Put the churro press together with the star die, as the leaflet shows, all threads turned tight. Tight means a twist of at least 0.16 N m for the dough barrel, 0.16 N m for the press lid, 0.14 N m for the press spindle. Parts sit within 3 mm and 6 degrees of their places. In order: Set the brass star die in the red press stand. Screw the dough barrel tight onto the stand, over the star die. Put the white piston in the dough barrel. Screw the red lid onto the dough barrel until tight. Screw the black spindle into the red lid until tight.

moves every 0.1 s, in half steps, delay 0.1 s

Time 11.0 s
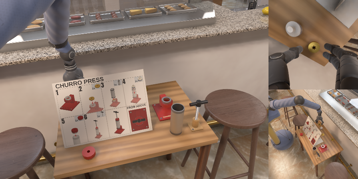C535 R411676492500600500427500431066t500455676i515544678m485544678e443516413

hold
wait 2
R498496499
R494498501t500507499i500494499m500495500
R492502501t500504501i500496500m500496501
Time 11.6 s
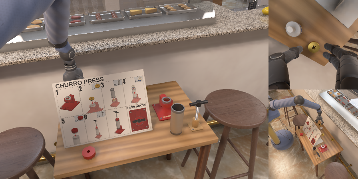C535 R411676491500600500427500431067t500455676i515544678m485544678e443515413

R492504501t500508499i500493499m500494500
R494504501t500500501i500499500m500499500
R496504499i500501500
R497506498
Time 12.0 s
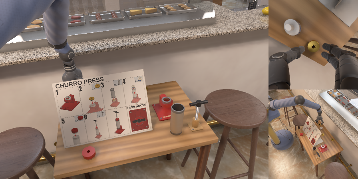C535 R410678492500600500427500431055t500461676i515538678m485539678e442517415

R500508497
R500508497
R500508497
R500508497
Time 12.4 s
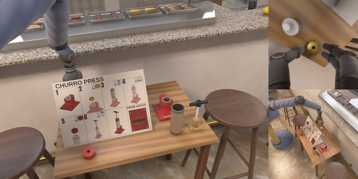C535 R410680492500600500427500431058t500459677i515540678m485540678e441518416

R500508497
R498508499
R498508499
R500508497
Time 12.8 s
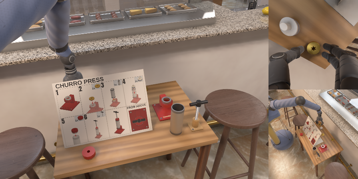C535 R410682492500600500427500431058t500459677i515540678m485540678e441519417

R500508497
R500508497
R500506497
R500506497
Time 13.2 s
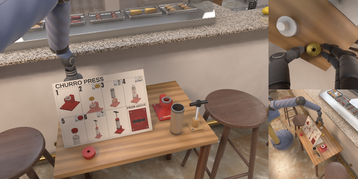C535 R410685492500600500427500431058t500459677i515540678m485540678e441521418

R497496498t500499500
hold
R498496499
hold
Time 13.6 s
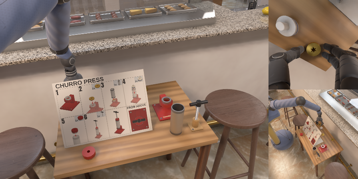C535 R410685492500600500427500431058t500459677i515540678m485540678e441521418

R500496497
Rt500499500
Rt500505500i500495500m500496500
hold
Rt500505500m500496500
Rt500505500i500495500m500496500
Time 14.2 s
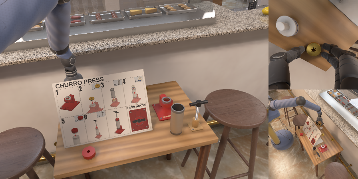C535 R410685492500600500427500431053t500462677i515537678m485537678e441521418

Rt500505500m500496500
Rt500505500i500496500m500496500
Rt500505500i500496500m500496500
Rt500501499i500496500m500496500
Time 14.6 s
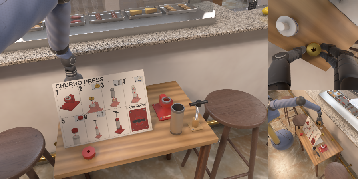C535 R410685492500600500427500431043t500467677i515532678m485533678e441521418

Ri500501500m500496500
Rt500502499i500499500m500501500
Rt500507499i500497500m500499500
Rt500512498i500493499m500495499
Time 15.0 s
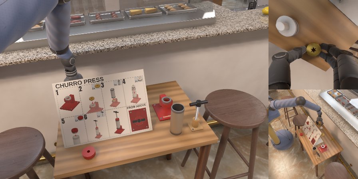C535 R410685492500600500427500431041t500468676i515532678m485531678e441521418

Rt500513497i500490498m500491498
Ri500490497
Rt500512497i500489497m500491498
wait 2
R498472499
R504444498500498500500
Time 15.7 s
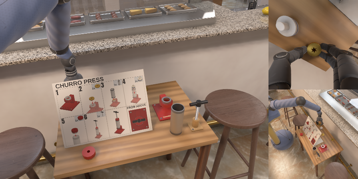C535 R410685492500600500427500431038t500470676i515531678m485530678e441521418

R523412500501494498500
R549396502501492498500
R582410507500492500500
R613440510498492499500
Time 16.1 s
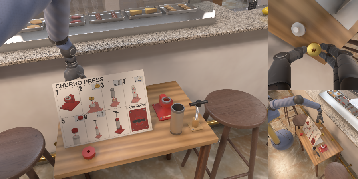C535 R415669493501600501430501429038t500470677i515531678m485530678e445512410

R629466513498492499500
R633480513500492500500
R634484512500492500500
R636484510500490497500
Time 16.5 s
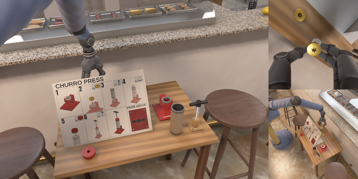C535 R441661496500600501434500425038t500470677i515531678m485530678e452510402

R634482512500490497500
R633484511501492498500
R636484510501492498500
R637484509501492498500
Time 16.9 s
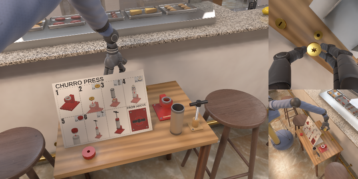C535 R471658499499600500440500420038t500470677i515531678m485530678e455513401

R635482507502492497500
R634482499502492497500
R632482482501492498500
R628482464501492498500
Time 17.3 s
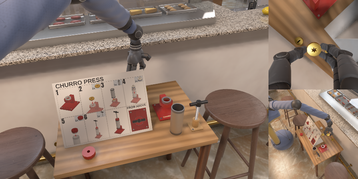C535 R501655501500600500445500417038t500470677i515531678m485530678e457519403

R614482436501492498500
R594482413500492497500
R567482402500492497500e524480458
R543484404501494498500e509462464
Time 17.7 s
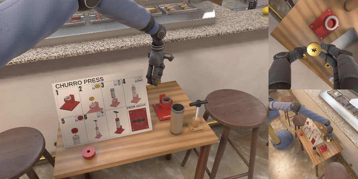C535 R526653488500600500450500413038t500470677i515531678m485530678e463521396

R529492409501494498500e505468474
R525512424498494499500
R520530447498496499500
R509540474
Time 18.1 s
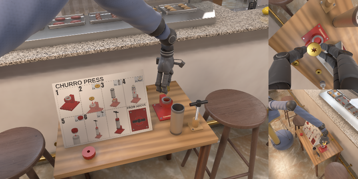C535 R534653470500600501455501411038t500470677i515531678m485530678e465512387

R500532490
R497514498
hold
hold
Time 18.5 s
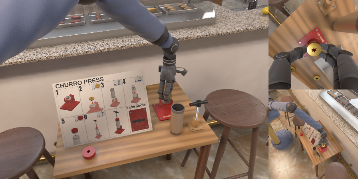C535 R536660467500600500455500411038t500470677i515531678m485530678e468515387

hold
hold
R495504496
R491512496
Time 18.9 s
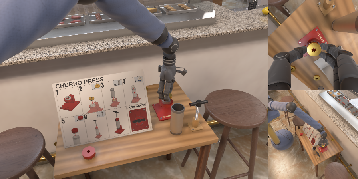C535 R536660467501600500455501411038t500470677i515531678m485530678e468515387

R492514497
R496510499
R497508498
R497506498
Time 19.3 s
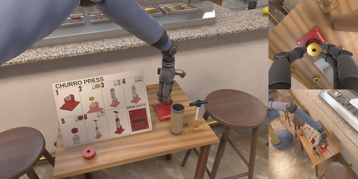C535 R535664467501600500455500411038t500470677i515531678m485530678e468517387

hold
R500500497
hold
hold
hold
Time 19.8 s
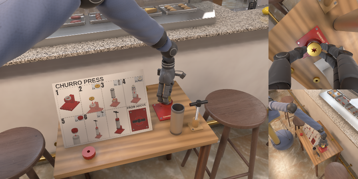C535 R535664467501600500455500411038t500470677i515531678m485530678e468518388

hold
R497502498
hold
R500500497
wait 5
R498498496
hold
hold
R497494498
R497494500
R498496499
R500492497
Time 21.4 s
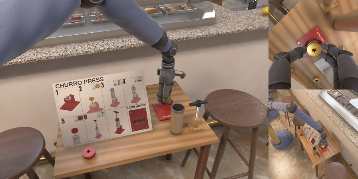C535 R535664467501600500455500411038t500470677i515531678m485530678e468518388

R498494499t500511497m500490497
R497496500
R498500499
R498500499
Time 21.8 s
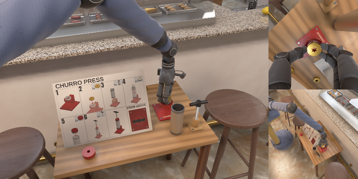C535 R535664467501600500455500411038t500470677i515531678m485530678e468518388

R498502499
R500502497
R501498498
R500498497
R498498496
R498500496
hold
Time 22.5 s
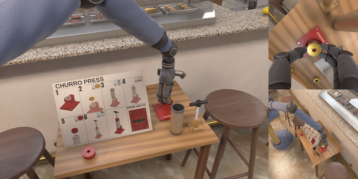C535 R535664467501600500455500411038t500470677i515531678m485530678e468518388

R498502496
hold
R498498493
R498498496
hold
R497500498
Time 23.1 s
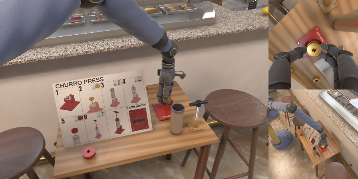C535 R535664467501600500455501411038t500470677i515531678m485530677e468518387

hold
R498502496
hold
R495498496
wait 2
R498500496
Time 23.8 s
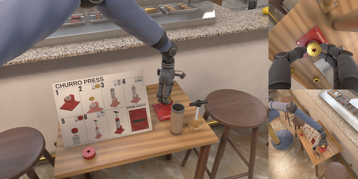C535 R535664467501600500455501411038t500470677i515531678m485530677e468517387

R498502496
hold
R495500496
R494498498
hold
R494496501
R496496499
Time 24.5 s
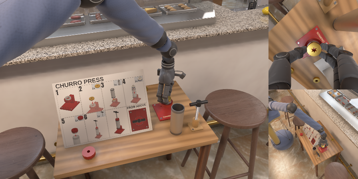C535 R535664467501600500455501411038t500470677i515531678m485530677e468517387

R497496498
R498498496
R497500498
R497500498
hold
R497498500
R498498503
hold
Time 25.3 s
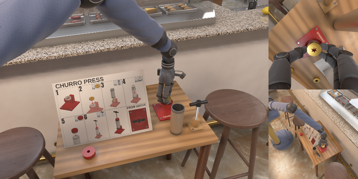C535 R535664467501600500455501411038t500470677i515531678m485530677e468518388

R499494502
hold
R498498499
R500498497
R500500497
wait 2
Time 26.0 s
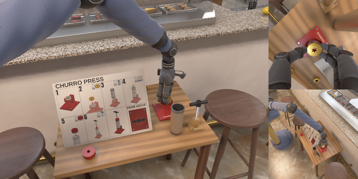C535 R535664467501600500455500411038t500470677i515532678m485530678e468518388

R501498498
hold
R501498496
hold
R500500497
hold
R501498496
R504498495
R502498497
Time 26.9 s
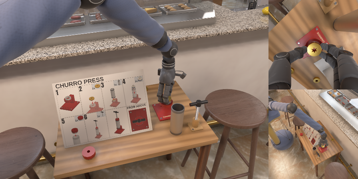C535 R535664467500600500455500411038t500470677i515532678m485530678e469518388

R501494496
R502494494
R502496494
R499498494
R498500496
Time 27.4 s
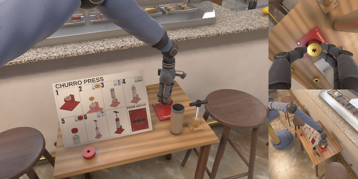C535 R535664466500600500455500411038t500470677i515532678m485530678e469518387

R498500496
R499500494
R502498494
R499498494
R496498495
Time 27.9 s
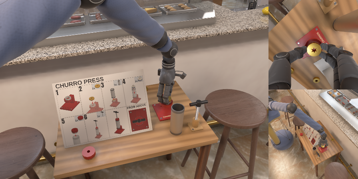C535 R535664466501600500455501411038t500470677i515531678m485530677e469518387

hold
R498500496
R498502496
hold
R496500495
R495498494
hold
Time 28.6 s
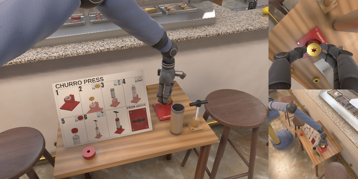C535 R535664466501600501455501411038t500469677i515531678m485529677e469517387

R495496494
R495496496
R497498498
hold
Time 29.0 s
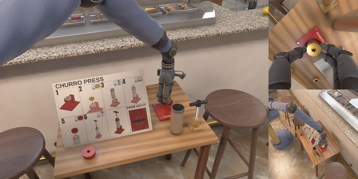C535 R535664466501600501455501411038t500469677i515530678m485529677e469517387

R497500498
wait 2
R494498498
hold
R493496500
R493494500
R496496499
R497498498
R497498498
